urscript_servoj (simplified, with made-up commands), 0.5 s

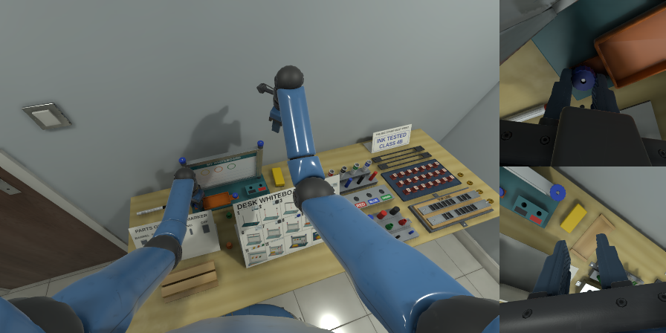R joints -11 50 75 -3 -108 128, 718 -107 395, 29 0 -96, 84 -48 26, 33. L joints 3 25 56 0 -81 -26, 575 244 40, 0 0 -100, -38 -92 0, 27. Torso joints 749. Base. Head 0 52. Camera 106 0 918, 62 0 -78, 0 -100 0
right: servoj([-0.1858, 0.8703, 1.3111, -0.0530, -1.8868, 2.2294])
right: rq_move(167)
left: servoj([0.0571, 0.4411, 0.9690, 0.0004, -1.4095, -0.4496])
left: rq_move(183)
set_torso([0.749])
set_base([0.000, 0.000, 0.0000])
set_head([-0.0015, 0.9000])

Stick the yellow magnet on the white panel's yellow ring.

right: servoj([-0.1860, 0.8707, 1.3102, -0.0531, -1.8864, 2.2296])
left: servoj([0.0645, 0.4564, 0.9426, 0.0010, -1.3991, -1.1920])
left: rq_move(207)
set_base([0.000, 0.000, -0.0002])
set_head([-0.0004, 0.9016])
